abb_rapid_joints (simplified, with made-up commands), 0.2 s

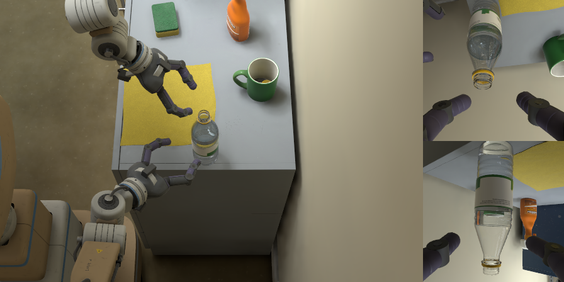R joints 83 5 -124 94 12 -37 5, 453 122 161, 56 73 -40, -79 61 0, 67, tips 0 -42 146, 0 41 146. L joints 118 34 -112 121 -65 -20 78, 475 210 256, 59 -8 -81, 13 99 -1, 46, tips 0 32 146, 0 -31 147. Torso joints 560. Camera 537 -410 1321, -1 44 -90, 100 0 -1
T_ROB_R: MoveAbsJ [82.6,4.5,-123.7,93.9,11.6,-37.1,4.9], v10, fine, tool0;
T_ROB_R: g_MoveTo 66.7;
T_ROB_R: Set_thumb [0.0,-42.3,145.7];
T_ROB_R: Set_index [0.0,41.0,146.5];
T_ROB_L: MoveAbsJ [118.2,34.1,-112.4,121.5,-64.9,-19.7,78.0], v10, fine, tool0;
T_ROB_L: g_MoveTo 45.8;
T_ROB_L: Set_thumb [0.0,31.7,146.4];
T_ROB_L: Set_index [0.0,-30.6,146.6];
Set_torso [559.8];

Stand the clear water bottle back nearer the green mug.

T_ROB_R: MoveAbsJ [82.6,4.5,-123.6,93.9,11.6,-37.1,4.9], v10, fine, tool0;
T_ROB_R: g_MoveTo 66.5;
T_ROB_R: Set_thumb [0.0,-42.0,145.7];
T_ROB_R: Set_index [0.0,40.8,146.4];
T_ROB_L: MoveAbsJ [118.2,31.7,-111.9,123.6,-66.1,-20.0,80.9], v100, fine, tool0;
T_ROB_L: g_MoveTo 45.9;
T_ROB_L: Set_thumb [0.0,31.8,146.3];
T_ROB_L: Set_index [0.0,-30.8,146.5];
